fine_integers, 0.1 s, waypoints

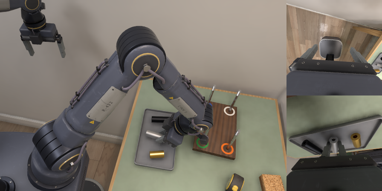R 215 -487 23, 13 48 -87, -96 27 0, 24. L 444 -39 193, 0 0 -100, 0 -100 0, 110. Camera -229 -437 827, 62 3 -79, 7 -100 2
21467,-48664,2264,-16259,21486,4341,2435,44386,-3939,19264,-31397,-2,32,11000

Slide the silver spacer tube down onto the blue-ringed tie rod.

21424,-48622,2241,-16225,21456,4375,0,44396,-3935,19230,-31407,-2,17,11000
